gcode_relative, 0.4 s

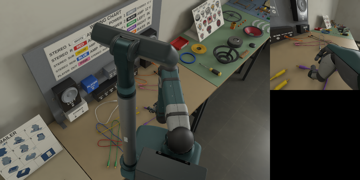R 479 231 39, 18 59 -79, 97 -24 4, 10, tips 18 29 107, 18 65 108, 6 43 75. Base. Camera -412 12 1326, 60 23 -77, 36 -93 0

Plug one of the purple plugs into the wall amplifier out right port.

G91 G1 X2.7 Y28.9 Z-14.3 A2.2 B1.3 C1.4 S10.3
